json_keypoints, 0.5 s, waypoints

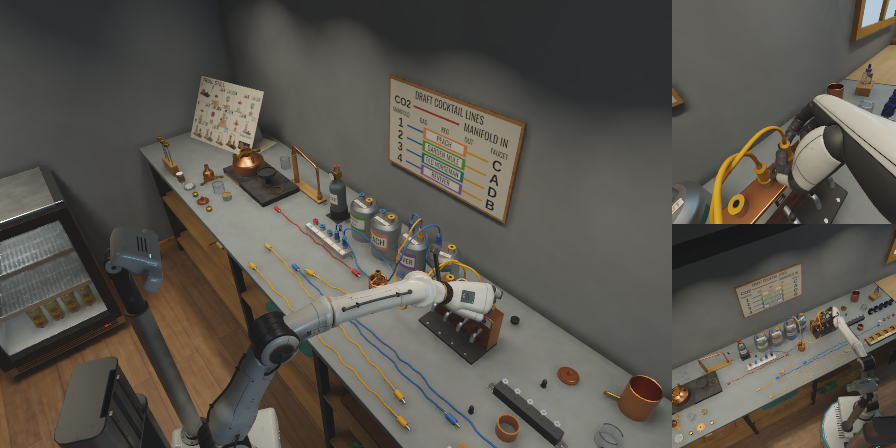R 866 233 981, 45 55 -70, 81 -58 7, 2, tips 27 49 153, 26 81 155, 9 64 89, -14 60 80, -31 59 73. Base. Camera 286 -649 2029, 13 78 -61, 98 -21 -6
{"arm": {"points": [811.3, 166.4, 1065.0, 856.8, 239.1, 980.4, 875.0, 226.1, 981.9], "thumb": [27.3, 49.0, 153.1], "index": [25.9, 81.4, 154.8], "middle": [8.9, 64.2, 89.2], "ring": [-14.4, 60.0, 79.8], "little": [-31.2, 59.2, 72.5]}, "base": [0.0, 0.0, 0.000]}

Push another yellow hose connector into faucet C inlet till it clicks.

{"arm": {"points": [811.3, 167.9, 1041.0, 856.5, 239.6, 955.5, 872.7, 228.0, 956.7], "thumb": [29.4, 80.3, 136.6], "index": [32.2, 53.3, 137.4], "middle": [8.9, 63.6, 89.6], "ring": [-14.7, 60.4, 79.3], "little": [-30.6, 59.1, 72.6]}, "base": [0.0, 0.1, 0.000]}
